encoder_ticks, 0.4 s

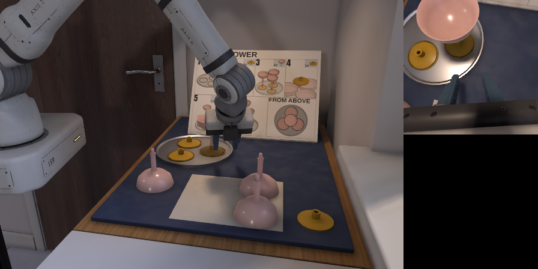R joints 5 44 101 42 52 46, 589 72 80, -7 54 -84, 99 13 0, 40. Torso joints 553. Camera 582 -761 422, -6 93 -35, 100 6 -2
2106,2543,3200,2529,2639,2567,40,553

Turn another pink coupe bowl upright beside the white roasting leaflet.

2024,2501,3184,2198,2527,2903,40,553
